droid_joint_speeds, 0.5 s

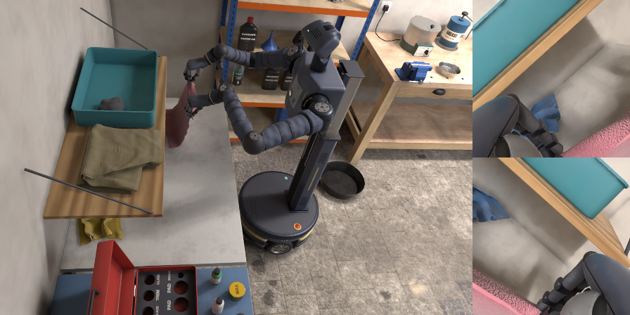R joints 43 42 -30 112 36 -77 30, 608 -224 1019, 27 4 -96, 95 16 27, 0, tips 14 38 126, 22 51 126, 4 53 126, -13 47 122, -27 49 110. L joints 84 28 -85 106 35 -76 75, 605 26 1018, 26 -4 -96, -95 14 -27, 0, tips 14 -37 125, 19 -52 126, 5 -50 125, -12 -46 122, -28 -49 109. Torso joints 695. Base. Camera 680 1384 2204, -16 -66 -73, -99 10 13

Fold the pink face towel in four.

[0.11, 0.05, 0.06, 0.18, 0.10, -0.26, 0.08, 1.00, 0.000, 0.000, 0.000, 0.000, 0.000, 0.000, 0.000, 0.000, 0.000, 0.000, 0.000, 0.000, 0.000, 0.000, 0.000, 0.11, 0.02, 0.10, 0.17, 0.14, -0.23, 0.03, 1.00, 0.000, 0.000, 0.000, 0.000, 0.000, 0.000, 0.000, 0.000, 0.000, 0.000, 0.000, 0.000, 0.000, 0.000, 0.000, 0.000, 0.000, 0.000, 0.000]
